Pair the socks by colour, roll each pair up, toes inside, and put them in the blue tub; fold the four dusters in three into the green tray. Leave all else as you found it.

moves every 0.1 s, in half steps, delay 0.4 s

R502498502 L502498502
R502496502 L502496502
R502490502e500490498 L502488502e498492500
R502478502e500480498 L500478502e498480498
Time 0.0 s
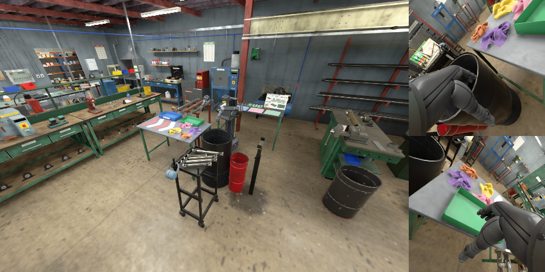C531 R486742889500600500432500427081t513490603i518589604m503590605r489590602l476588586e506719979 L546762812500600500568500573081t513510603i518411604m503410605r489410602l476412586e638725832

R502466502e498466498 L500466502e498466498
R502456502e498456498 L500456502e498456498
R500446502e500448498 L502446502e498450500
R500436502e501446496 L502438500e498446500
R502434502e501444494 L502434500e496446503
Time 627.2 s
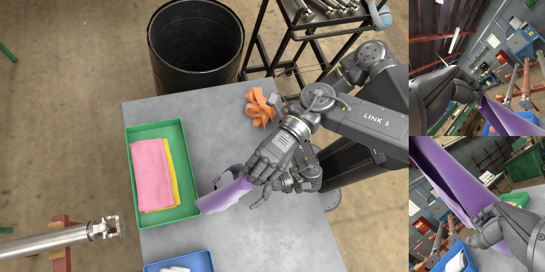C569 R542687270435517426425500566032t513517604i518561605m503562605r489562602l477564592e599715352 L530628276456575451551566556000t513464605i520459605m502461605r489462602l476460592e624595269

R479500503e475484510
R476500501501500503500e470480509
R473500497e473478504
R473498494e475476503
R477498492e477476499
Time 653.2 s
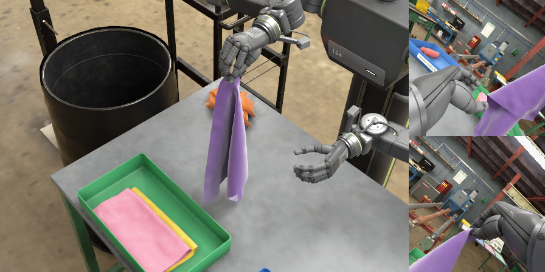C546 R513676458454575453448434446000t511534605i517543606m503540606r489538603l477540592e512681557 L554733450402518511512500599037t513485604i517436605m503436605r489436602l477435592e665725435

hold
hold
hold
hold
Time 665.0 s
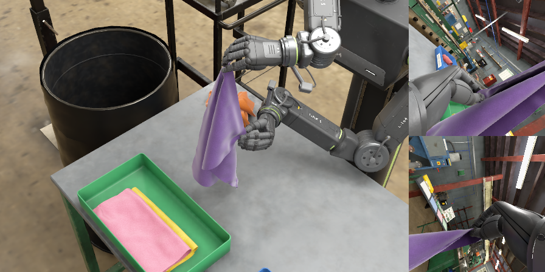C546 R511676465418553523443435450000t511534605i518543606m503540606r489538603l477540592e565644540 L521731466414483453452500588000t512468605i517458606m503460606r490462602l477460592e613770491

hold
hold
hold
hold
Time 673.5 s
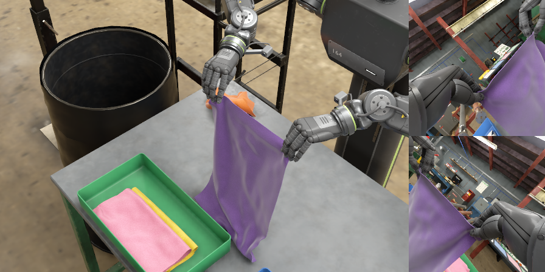C546 R508707476476582448466443425000t511534605i518543606m503541607r489538603l477540592e513665588 L544707435446583483579556524000t512467605i517457606m504460606r490462602l477460592e657704431

R566570555537498484500e498502492 L563568558511502462500
R562572552537496484500 L559570556511502462500
R559572552537496484500 L558572554511502462500
R558572550535498485500 L556572554511502462500
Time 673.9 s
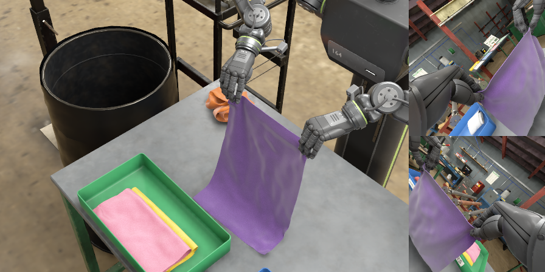C546 R520717487483591462463459417000t511534605i518544606m503541607r489538603l477540592e513664592 L555717446461592488588540526000t512467605i517457606m504460606r490462602l477460592e662703432

R557572548535498485500 L554572550511502462500
R553570546533498486500e502496460 L550570548509502463500e485498497
R549566541532500487500 L546568545510502465500e484488495
R547564538532500487500e501496465 L543562543509500467500e482478496
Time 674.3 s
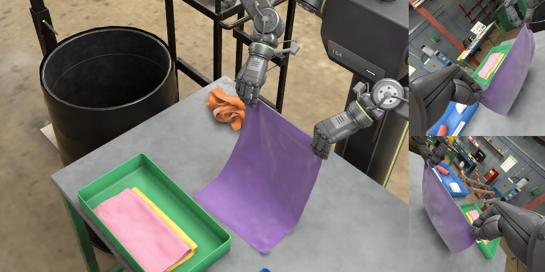C546 R532731497494599485462484409000t511534605i518544606m503541607r489538603l477540592e513664589 L568731456485599495595516527000t512467605i517457606m504460606r490462602l477460592e664704432

R544562537530500488500e501508453 L541560539508500470500e480476497
R540558535528500489500e499512454 L539556536507500471500e477476497
R536552530525500491500e497512454 L535552533508500473500e476478498
R532546528522500490500e498514460 L530546529507500475500e476482498
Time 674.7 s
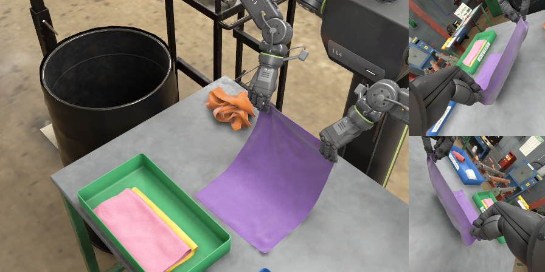C546 R540742504501600502462502408000t511534605i518544606m503541607r489538603l477540592e513664584 L576742463503600500596497526000t512467605i517457606m504460606r490462602l477460592e662704432

R522532518 L521530520e483490498
Le490492499
R503504505
hold
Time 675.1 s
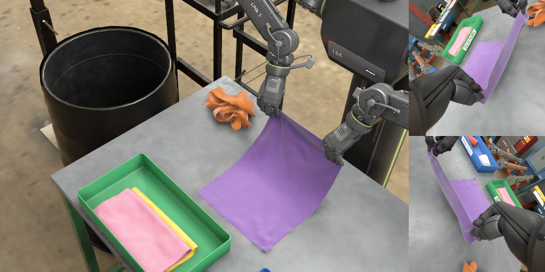C546 R548753511509598520462522410000t511534605i518544606m503541607r489538603l477540592e513666574 L584754470522597506594477526000t512467605i517457606m504460606r490462602l477460592e658700431

L501500502
R501498502
R501498502
R501508502504500500500 L501510502501500497500
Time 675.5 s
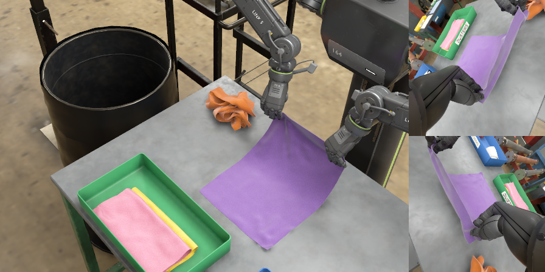C546 R550756513511596525463527411000t511534605i518544606m503541607r489538603l477540592e513666572 L586756472527596507593472525000t512467605i517457606m504460606r490462602l477460592e657699431

R498524501508500498500e493524488 L498526501502500495500
R495538498510500497500e485544486 L495538498502500492500
R490542494510500497500e482552485 L490542494504500491500
R477538483510500497500 L479538484504500491500
R466534473508500498500 L466534473502500492500
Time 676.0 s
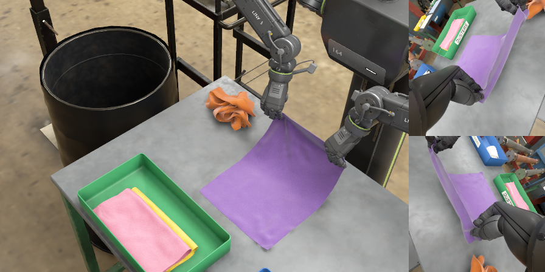C546 R550758513511596526463529412000t511534605i518544606m503541607r489538603l477540592e513667571 L586758472528596507592471525000t512467605i517457606m504460606r490462602l477460592e656699431

R456534463508500498500e486548483 L455534461502500492500
R450536457507500496500e486552483 L450534457501500493500
R448538456507500496500 L449538455502500492500
R450542460507500496500 L451540459501500490500
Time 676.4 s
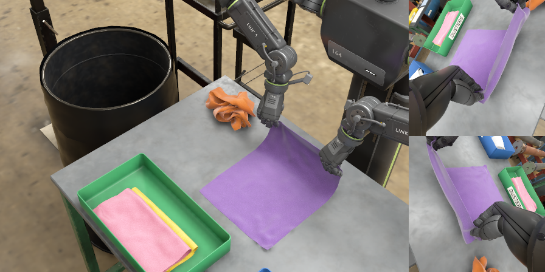C546 R547764511513594532464534413000t511534605i518544606m503541607r489538603l477540592e511674569 L583764470533594510591466525000t512467605i517457606m504460606r490462602l477460592e653702431

R455542461508500498500 L455542461501500490500e449510504
R458542462508500498500 L456542463501500493500
R460540465508500498500 L460540465501500493500
R463538468507500496500 L463540468501500493500
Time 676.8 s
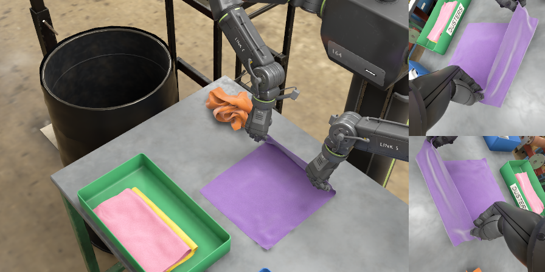C546 R539770504515592536464540415000t511534605i518544606m503541607r489538603l477540592e509681566 L575771463538592511589460524000t512467605i517457606m504460606r490462602l477460592e646704430

R465536471507500496500 L467536470501500493500
R469532474505500497500 L470532476501500493500
R478524482504500500500 L478522482
hold
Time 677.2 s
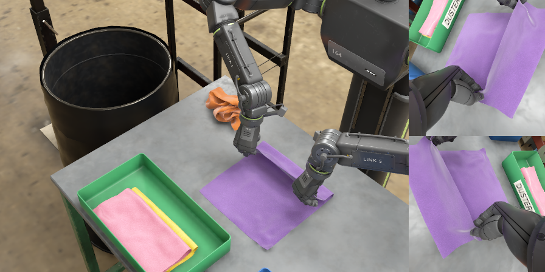C546 R532778497517589542465545418000t511534605i518544606m503541607r489538603l477540592e509688560 L567778456544589512586455523000t512466605i517457606m504460606r490462602l477460592e638706431

L496502498500500500500
R501498502
hold
hold
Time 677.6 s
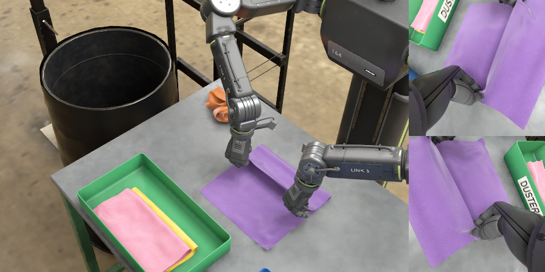C546 R527783493519587545466549420000t511534605i518544606m503541607r489538603l477540592e509694556 L562783452547587513584451523000t512466605i517457606m504460606r490462602l477460592e631709433

L503500501
hold
R500500500
hold
hold
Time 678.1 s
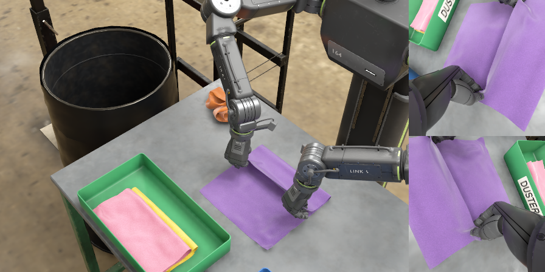C546 R526783493519587545466549420000t511534605i518544606m503541607r489538603l477540592e510694555 L562783452547587513584451523000t512466605i517457606m504460606r490462602l477460592e631710433

hold
R502498503t503519492 L501498502t502483493r499499500l499499500
R502498503497500499500t502510496i500495498m501499498r500506500l498505501 L499496503498500501500t501491496i500504498m500500498r499494501l498494501
R499496503t502495499i500507500m500510499r499515500l498513501 L498496501t500505499i501492500m500491499r499486502l498485501
R498496501t501486500i500514500m501515499r500518500l500518500 L497496499499500503500t500514500i501486500m500483499r500482500l500479500
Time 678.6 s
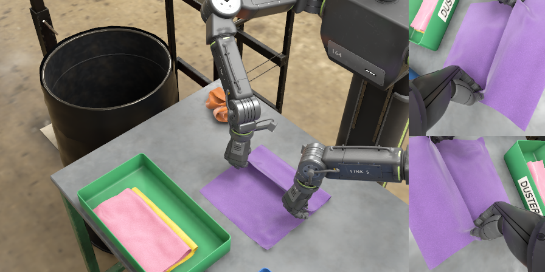C546 R526783492519587545466549420000t511534605i518544606m503541607r489538603l477540592e510694555 L562783452547587513584451523000t512466605i517457606m504460606r490462602l477460592e631710433

R496496498497498502500t501484500i499515499m501514499r500512500 L495496496498500504500t500516501i500485500m500484500r500488499l501486499
R493496495495500503500t500488500i500510499m500510499r501508500 L494496494498500505500t500511501i500490500r501494499
R492494493493500504500t500495500r501505500l501505499 L491494492498500508500t500504500m500496500r500495499l501498499
R489492493490500503500t500499500m500502500 L491492492497500511500
R488490491489500504500 L488488491497500511500r500497500
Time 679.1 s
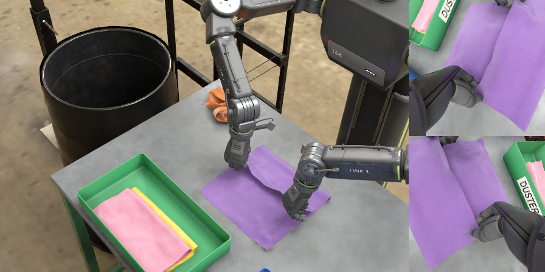C546 R526783493519588544466548419007t513530604i518550606m503549606r489551602l475552593e509694555 L562783452547588513584452523007t513470604i518451606m503451605r489450604l475447593e631710433

R488486491487500505500i500499500 L490486490496500514500l500499500
R489482493487500505500 L489482493496500514500
R493478495487500505500 L492478493496500514500
R495472498487500505500e492494523 L496472498496500514500
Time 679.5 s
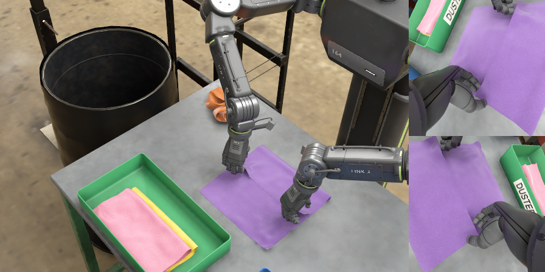C546 R525782491517590541466545417028t513519605i518560605m503559605r490559603l477561591e509694556 L560783450543590512586456524027t513481604i518441606m503441605r489441602l477440592e632709432

R499470503485500506500e491494528 L502468499495500516500
R504468507485500506500e490494531 L507468505495500516500
R512470514485500506500 L513470511495498516500
R523474524485504506500 L525474520495496516500
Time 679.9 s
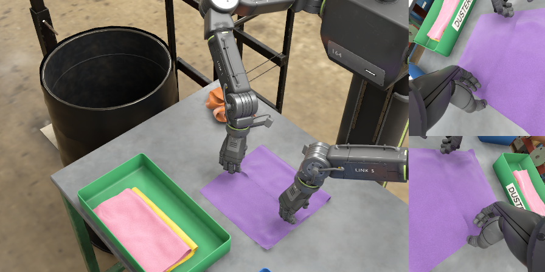C546 R522780489514593534465537414027t513519605i518559605m504559605r490560603l477562591e508693558 L558780448536593510590463525028t513481604i518441606m503441605r489440602l477439592e634709432

R530482533484508509500 L536482528495492516500e542496497
R538488543484512509500 L548488535494488517500e549496497
R545492550482514508500 L552492539493486520500
R548496553480516509500 L555496545493484520500
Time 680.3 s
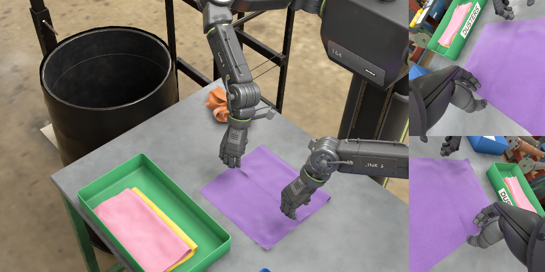C546 R523775490511596526463528411027t513519605i518559605m504559605r490560603l477562591e507691564 L558775448527596507593472526028t513481604i518441606m503441605r489440602l477439592e639707431

R553500553478516510500 L556500546492484523500
R551512549479514512500e493534516 L554510547491486521500
R548520544479512512500e496544505 L550520543491488521500
R543530540483510510500e496548498 L545530539492490518500
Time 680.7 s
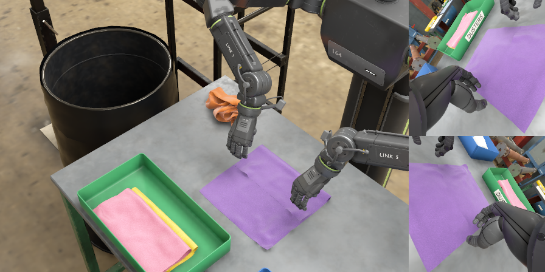C546 R528772496507598516457517412027t513519605i518559605m504559605r490560603l477562591e505690570 L565773453516599505593483532028t513481604i518441606m503441605r489440602l477439592e648707430

R537532532484510509500e498552492 L537532532494492515500
R524522521 L524522521497494511500
R513512511
hold
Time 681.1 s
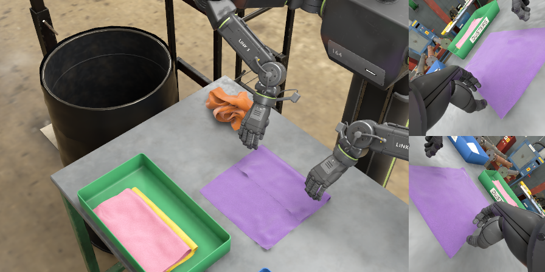C546 R537774504500600501448501415027t513519605i518559605m504559605r490560603l477562591e503698574 L575774462501600499591499541028t513481604i518441606m503441605r489440602l477439592e658712431

L502500503
hold
R502500503 L502500503
R506506506498500501500 L507508508
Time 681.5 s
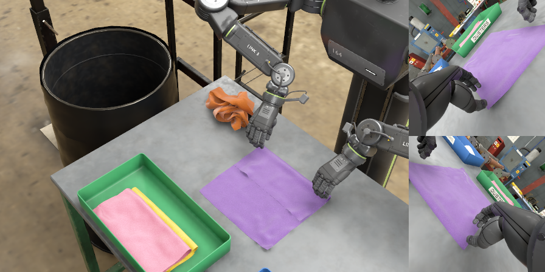C546 R541778507497600496445495417027t513519605i518559605m504559605r490560603l477562591e503702574 L578778465495600497589506544028t513481604i518441606m503441605r489440602l477439592e660715432

R510514510 L510516513498500501500
R513522511497500502500 L511522515
R512528509 L509526511499502503500
R506530506 L507528508
R503530505 L505530504
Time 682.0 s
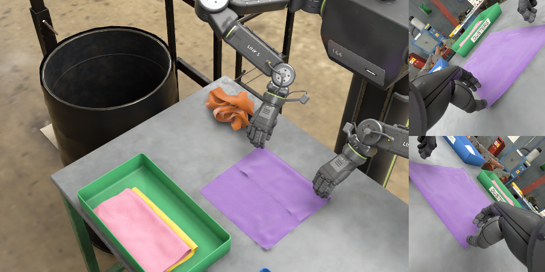C546 R541778508497600496445495417027t513519605i518559605m504559605r490560603l477562591e503703573 L579779465495600498589505545028t513481604i518441606m503441605r489440602l477439592e660716432

R502520503 L504520502
L501510502
L501502502
R501500502
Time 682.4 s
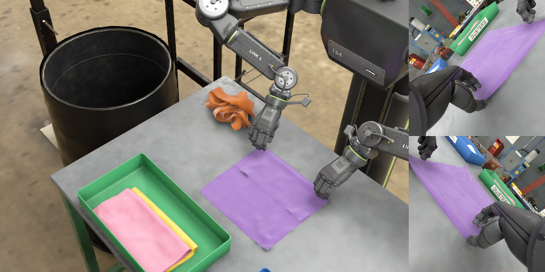C546 R543784509496600494445493417027t513519605i518559605m504559605r490560603l477562591e504708573 L580784467494600497590507544028t513481604i518441606m503441605r489440602l477439592e661719433

hold
hold
hold
hold
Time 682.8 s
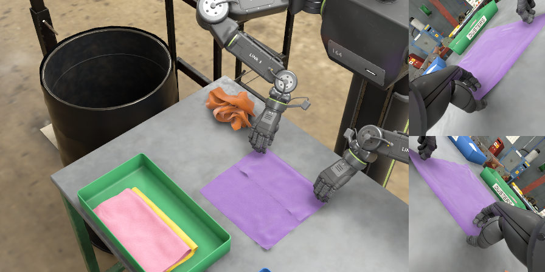C546 R543786509496600494445493417027t513519605i518559605m504559605r490560603l477562591e504709573 L580786467494600497590507544028t513481604i518441606m503441605r489440602l477439592e660720433

L500498500
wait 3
L501500502
R501500502 L501502502
R501502502 L501504502
L501504502
R501502502 L501504502
R501502502 L501504502
L501506502
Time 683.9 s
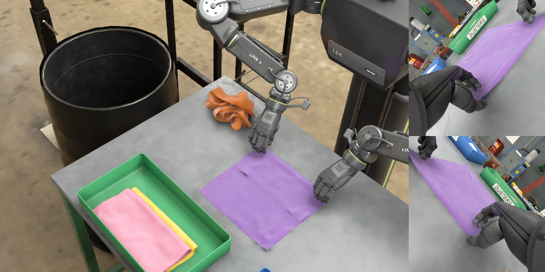C546 R543786509496600494445493417027t513519605i518559605m504559605r490560603l477562591e504709572 L580786467494600497590507544028t513481604i518441606m503441605r489440602l477439592e661720433

hold
hold
hold
hold
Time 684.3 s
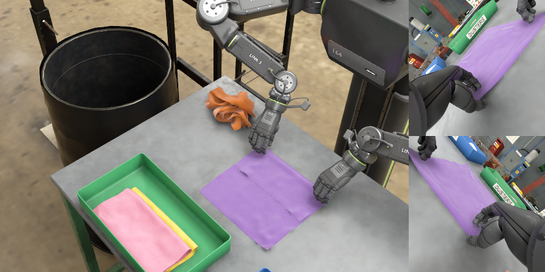C546 R543786509496600494445493417027t513519605i518559605m504559605r490560603l477562591e504710572 L580787467494600497590507544028t513481604i518441606m503441605r489440602l477439592e660720433

R501502502 L500500500
L500502500
hold
L501504502t500499500
R500500500
hold
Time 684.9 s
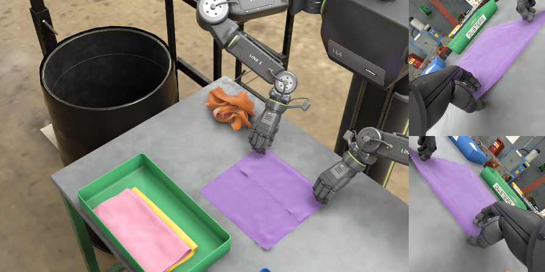C546 R543786509496600494445493417027t513519605i518559605m504559605r490560603l477562591e504710572 L580787467494600497590507544028t513481604i518441606m503441605r489440602l477439592e660721433

hold
R501500502 Lt500499501
R501502502
hold
R500502500 L500504500
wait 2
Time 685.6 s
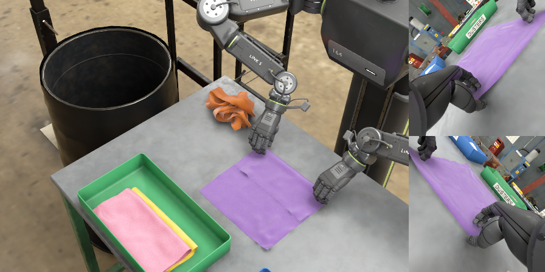C546 R543787509496600494445493417027t513519605i518559605m504559605r490560603l477562591e504710572 L580787467494600497590507544027t512481604i518441606m503441605r489440602l477439592e660721433

hold
R501502502
Rt500501500 Lt501500499
hold
R498502501 L500502500
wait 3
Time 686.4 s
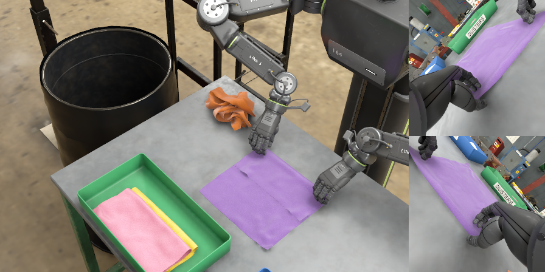C546 R543787509496600494445493417027t513520605i518559605m504559605r490560603l477562591e504711572 L580787467494600497590506544027t512481605i518441606m503441605r489440602l477439592e660721433

Rt500503500i500498500m500497500r500496500l500497500 L501502502t500498500i500504500m500503500r500503500l500503500
Rt500506500i500496500m500495500r500494500l500495500 Lt500496500i500506500m500505500r500505500l500505500
Rm500495500l500495500 Li500506500m500505500r500505500l500505500
Rt500506500i500496501m500495500r500494500l500495500 Lt500496500i500506500m500505500r500505500l500505500
Rt500505500i500496501m500495500r500494500l500496500 Lt500496500i500506500m500505500r500505500l500505500
Rt500506500i500495500m500495500r500494500l500495500 Lt500496500i500507499m500505500r500505500l500505500
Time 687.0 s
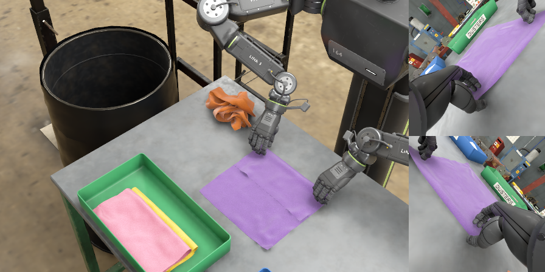C546 R543787509496600494445493417027t513519605i518558605m504559605r490559603l477561591e504711572 L580787467494600497590507544027t513481604i518441606m503441605r489441602l477439592e660721433

R500504500t500506500i500493500m500495500r500494499l500496500 Lt500496500i500507499m500505500r500506500l500505500
Rt500506500i500493500m500494500r500494499l500496500 Lt500495500i500506500m500505500r500506500l500505500
Rt500507499i500493499m500494499r500495500l500496500 L500504500t500495500i500504500m500505500r500506500l500505500
R501504502t500509499i500492498m500494499r500496500l500496500 Lt500495500i500505499m500505500r500506500l500505500
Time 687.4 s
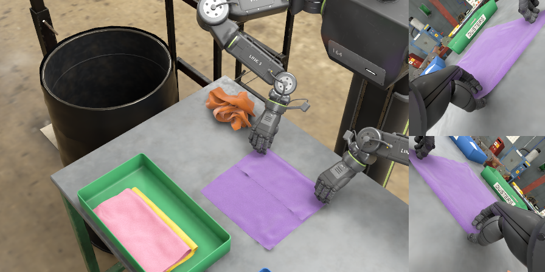C546 R543787509496600494445493417016t513525605i518554606m504552605r490551603l477554591e504711572 L580787467494600497590507544017t512478604i518449606m503448605r489447602l477446592e660721433

Rt500508499i500492498m500493499r500495500l500496500 Lt500495500i500505498m500505500r500506500l500505500
Rt500504498i500498499r500495500l500495500 Lt500494500m500505500r500505500l501505500
R499504503t500510497i499495498m500496498l501493500 Lt500497499i500503499m500502499l501505500
Rt501516495i499493497m500496497 Lt500491497i499504499m500503498
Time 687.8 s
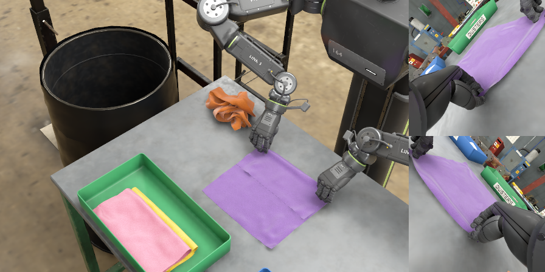C546 R543787509496600494445493417007t513528606i518547606m504547606r490544602l476549591e504711572 L580787467494600497590507544006t513473604i518457606m503453605r489455602l476452592e660721433

Rt501521493i499490497m500496497 Lt500485495i499507498m500504498
Rt501521493m500495498l500499500 Lt501482494i498509497m500505498
hold
R501504502
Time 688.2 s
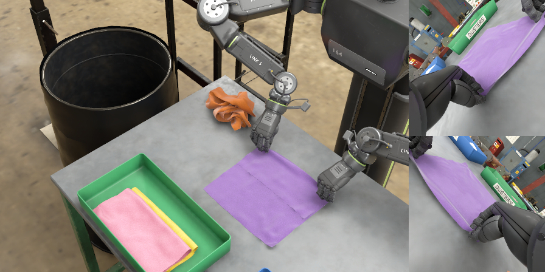C546 R543787509496600494445493417003t513529605i518544605m503544606r490539602l476543592e504711572 L580787467494600497590507544003t514472605i518458605m503456606r489461603l477458592e660721433

R501504502i499490496 Lt501483494
Rt501521492 L502506499m501504498
Lt502483494
hold
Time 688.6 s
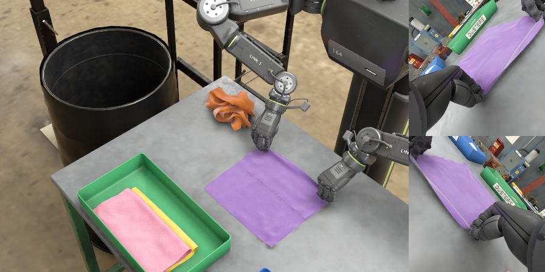C546 R543787509496600494445493417000t513531606i518544606m503543605r490538602l477540592e504711573 L580787467494600497590507544000t513470605i516459605m503458605r489461603l477460592e660721433

L502504499
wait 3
R501502502
hold
R501504502 L502506499
hold
hold
R498492501 L501492497
R496478498 L498476497498498501500
R494464494498500501500 L494460494
R492454493 L493450495497498502500
R489448493495500503500e497462506 L489444493498500504500
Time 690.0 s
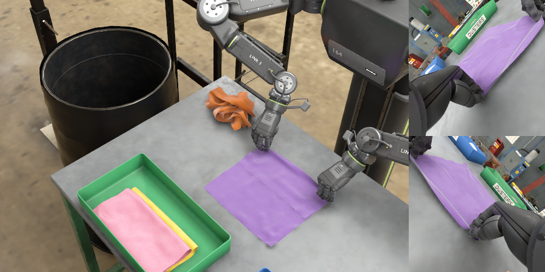C546 R543787509496600494445493417000t514531606i519544606m503543605r490538602l477540592e504711572 L580787467493600497590507544000t512470605i516458605m503458605r489461603l477460592e660721433

R484446488496500505500e498460508 L487442489496500505500e503484498
R482444485496500505500e499460510 L481442483497500506500e504472495
R477444481496500505500e498462513 L479444480497500506500e500470496
R475446480495500503500e501462513 L476446479497500506500
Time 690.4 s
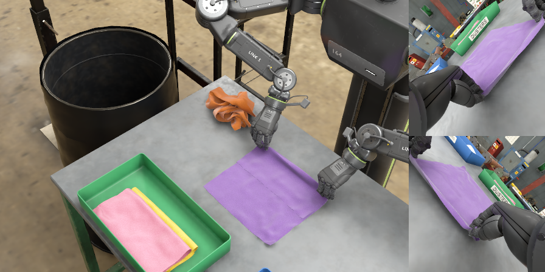C546 R542782508496600493445492417000t514532606i519544606m503543605r490538602l477540592e503707574 L579782466493600496589508544000t512470605i516458605m503459605r489461603l477460592e661719433

R475452480495500503500e501468513 L475452480
R476458482495500503500e501470511 L475458480498500504500
R478464482495500503500 L477464481498500504500
R486474487 L486476487498500504500
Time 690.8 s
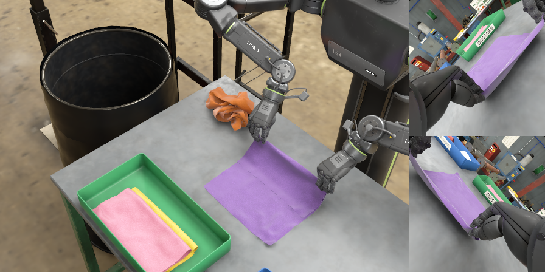C546 R539772505494599491445489417000t514532606i519544606m503543605r490538602l477540592e503701575 L576772463490599495589512544000t512469605i516458605m503459605r489461603l477460592e661714432

hold
hold
hold
hold
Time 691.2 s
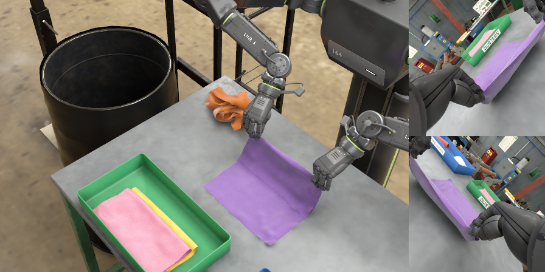C546 R534765501492599488445485418000t514532606i519544606m503543605r490538602l477540592e503695578 L571765459488599493589514544000t512469605i516458605m503459605r489461603l477460592e660710432

R490486494498500501500 L492486493499500503500
R480472486497500502500 L482470485498500505500
R469458478495500503500 L472456479497500506500
R466452476493500504500 L466450476497500506500
R462444473492500507500 L463446475497500506500
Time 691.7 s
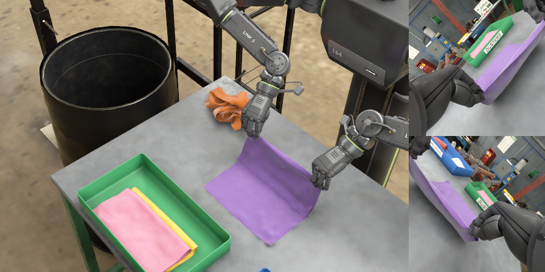C546 R534763500492599487445485418000t514532606i519544606m503543605r490538602l477540592e503694578 L570763458487599493588515544000t512469605i516458605m503459605r489461603l477460592e660710432

R460440474492500507500e504468516 L459440473498500508500
R457434474492500507500e505464518 L457434474496500509500
R455432473491500505500e507466517 L456430475496500509500
R455428473491500505500e507468517 L456426475494500510500
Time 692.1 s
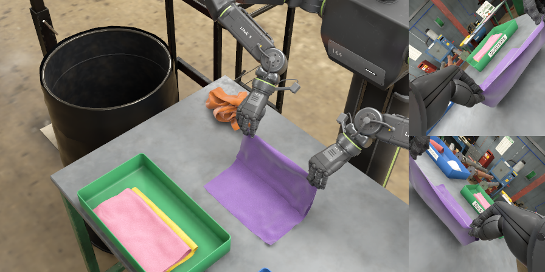C546 R529757497490598485446482418000t514532606i519544606m503543605r490538602l477540592e504691580 L566758455484598491588518544000t512469605i516458605m503459605r489461603l477460592e659708431

R454426476490500506500e507470517 L454424476494500510500
R453422478489500509500 L455422477494500513500
R454420480487500510500 L454420480494500515500
R453420483487500510500 L453420483493500516500
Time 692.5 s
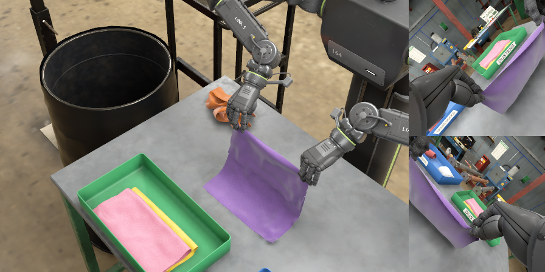C546 R521745491487597480446476419000t514532606i519544606m503543605r490538602l477540592e505684583 L558745449479597489587524543000t512469605i516459605m503459605r489461603l477460592e655703431

R451420486486500508500 L453418485493500516500e467470503
R451420491486500508500 L453420490492500514500
R453422494486500508500 L454422492492500514500
R454424496487500510500e508482518 L456424495492500514500
